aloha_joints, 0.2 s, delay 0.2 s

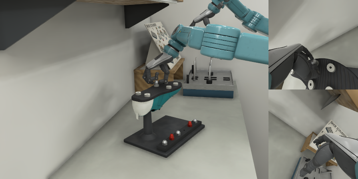R joints 118 41 -72 99 78 -98 55, 532 -195 354, 0 0 -100, 100 0 0, 96, tips 15 -12 123, 21 106 124, 4 106 125. L joints 115 35 -100 93 66 -87 88, 604 214 195, 0 0 -100, -87 -50 0, 9, tips 18 -29 106, 18 -63 107, 6 -43 69. Torso joints 274. Base. Camera 197 1125 470, 47 -84 -28, -88 -48 -5
[2.006, 0.613, -1.750, 1.617, 1.159, -1.510, 1.529, 0.09, 0.018, -0.029, 0.106, 0.018, -0.063, 0.107, 0.006, -0.043, 0.069, 2.059, 0.724, -1.249, 1.730, 1.358, -1.715, 0.954, 1.00, 0.015, -0.012, 0.123, 0.021, 0.106, 0.124, 0.004, 0.106, 0.125, 0.274, 0.000, 0.000, 0.000]

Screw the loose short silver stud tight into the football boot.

[2.004, 0.366, -1.794, 1.309, 1.286, -1.845, 2.037, 0.05, 0.018, -0.033, 0.105, 0.018, -0.060, 0.106, 0.006, -0.043, 0.071, 2.063, 0.723, -1.248, 1.728, 1.360, -1.718, 0.953, 1.00, 0.015, -0.012, 0.123, 0.021, 0.106, 0.124, 0.004, 0.106, 0.125, 0.273, 0.000, 0.000, 0.000]
